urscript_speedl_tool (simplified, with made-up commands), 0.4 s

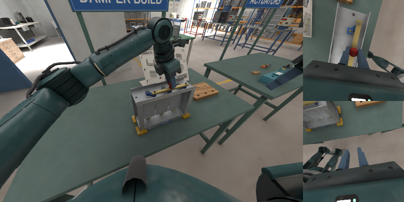R 379 167 264, -13 95 27, 90 -1 44, 24. L 88 240 382, 32 94 14, 40 0 -92, 24. Base. Head -6 42. Camera 488, 0 67 74, 100 0 0

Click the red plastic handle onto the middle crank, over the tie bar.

right: speedl(in_tool([0.000, 0.000, 0.000, 0.00, 0.00, 0.00]), a=5)
right: rq_move(199)
left: speedl(in_tool([-0.007, 0.000, 0.029, 0.00, 0.00, 0.00]), a=5)
left: rq_move(255)
set_base([0.000, 0.000, 0.000])
set_head([0.00, 0.00])
